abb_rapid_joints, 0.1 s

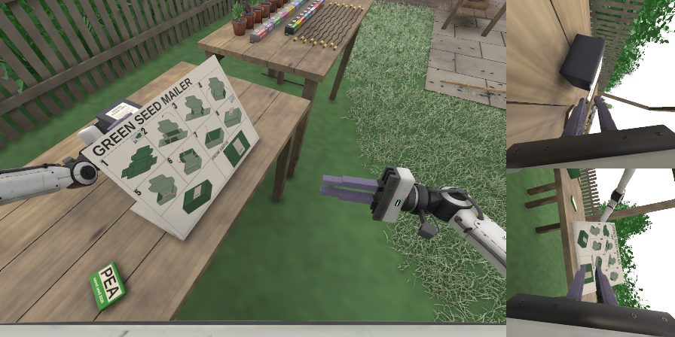R joints 4 47 -19 87 -43 65 -173, 437 -179 910, 25 96 -10, 32 1 95, 22. L joints 65 52 -108 68 114 32 -85, 704 397 884, 98 -9 -19, 21 39 90, 26. Torso joints 400. Base. Head 0 53. Camera 145 0 1361, 61 0 -80, 0 -100 0
T_ROB_R: MoveAbsJ [4.0,47.5,-19.0,86.6,-42.9,64.5,-172.9], vmax, fine, tool0;
T_ROB_R: g_MoveTo 22.5;
T_ROB_L: MoveAbsJ [64.6,52.4,-108.1,68.2,113.9,32.4,-85.3], vmax, fine, tool0;
T_ROB_L: g_MoveTo 25.7;
Set_torso [400.4];
Set_base [0.0,0.0,0.0];
Set_head [0.0,52.7];

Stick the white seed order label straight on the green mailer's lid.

T_ROB_R: MoveAbsJ [4.1,47.5,-19.0,86.5,-42.9,64.6,-172.9], vmax, fine, tool0;
T_ROB_L: MoveAbsJ [64.8,50.1,-107.6,64.2,112.6,30.8,-83.1], vmax, fine, tool0;
Set_base [-0.2,0.0,0.0];
Set_head [-0.2,52.6];
